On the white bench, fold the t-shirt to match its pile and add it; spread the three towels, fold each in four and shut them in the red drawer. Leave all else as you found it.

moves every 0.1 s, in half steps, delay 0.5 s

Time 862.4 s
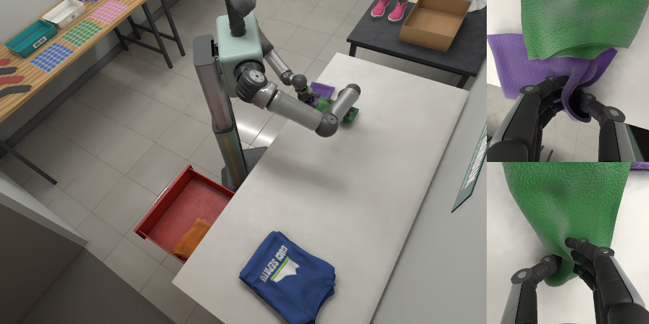C557 R589855536510596525547473584009t500483644i523505646m500510646r477506645e547768456 L546853570525594523446533422013t500518644i523493646m500488646r477493646e488807634

R501466506498502500500 L501468506496500498500
R503466506498502500500 L503468506496502498500
R505468507498502500500 L505470509496502498500
R503470508e515474511 L503472506
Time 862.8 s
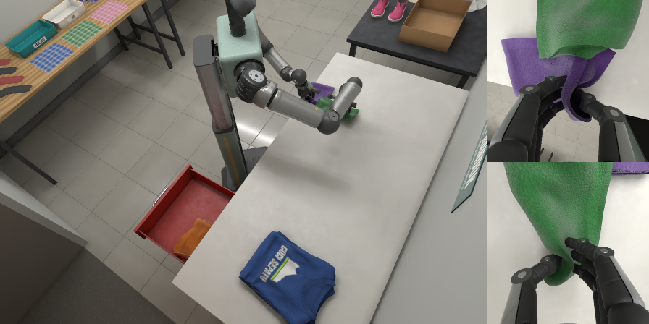C557 R590847537510597523549475584009t500483644i523505646m500510646r477506645e549764457 L547846570526594520446531422013t500518644i523494646m500488646r477493646e488806635

R503472506498502500500e515468507 L503474506498500498500
R504474504e513470507 L504476504496502498500
R502480504e509476507 L503480506
R501482506500502500500e509478509 L502482504498500500500
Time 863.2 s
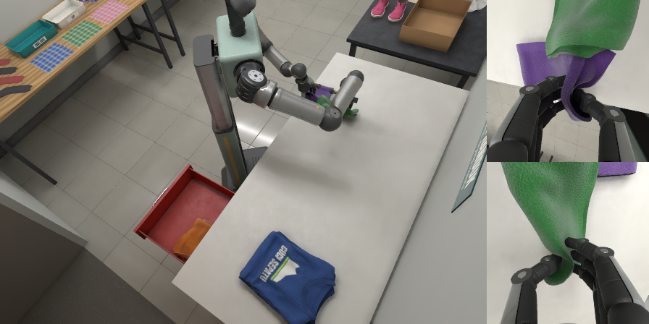C557 R591841539510597522550476583009t500483644i523505646m500510646r477506645e551761459 L548840572528595517446530422013t500518644i523494646m500488646r477493646e488805637

R500490502 L500490502
hold
hold
R498498500
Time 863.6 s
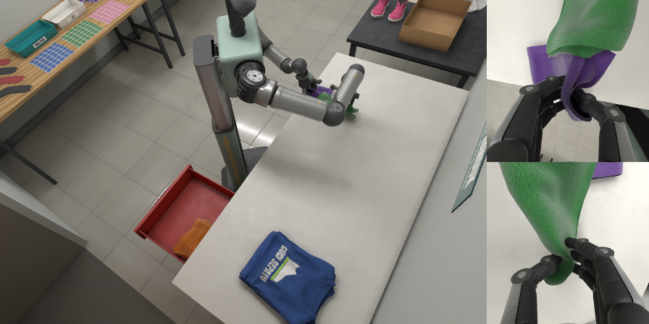C557 R592836540511597521550476583009t500483644i523504646m500510646r477506645e554755460 L549835573529595515445529422013t500518644i523494646m500488646r477494646e488805637

L498498500
hold
hold
L496498498
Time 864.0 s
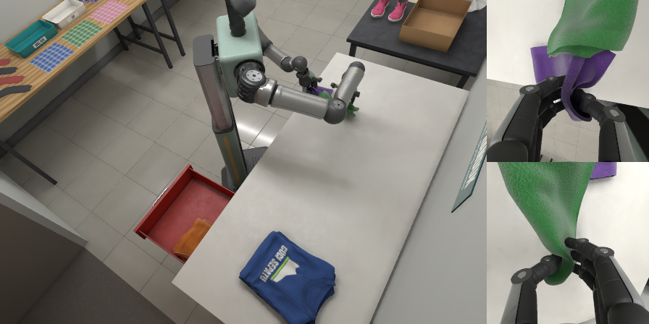C557 R592835540511597521551476583009t500483644i523504646m500510646r477506645e554753460 L549834573529595515446529421013t500518644i523494646m500488646r477494646e488805637

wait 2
L498498500
hold
L498498500
hold
